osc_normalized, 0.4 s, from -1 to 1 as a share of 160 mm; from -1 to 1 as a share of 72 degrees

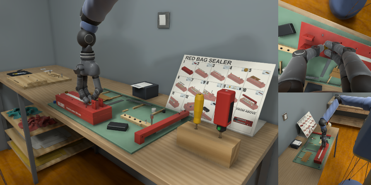R 580 -65 97, -1 0 -100, -45 89 0, 0, tips 0 -13 176, 15 9 177, -15 9 177. Camera 261 -917 406, 54 79 -30, 82 -57 0

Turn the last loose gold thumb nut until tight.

[-0.016, 0.001, 0.001, -0.002, -0.002, -0.567, 1.00, 0.000, 0.000, 0.000, 0.000, 0.000, 0.000, 0.000, 0.000, 0.000]
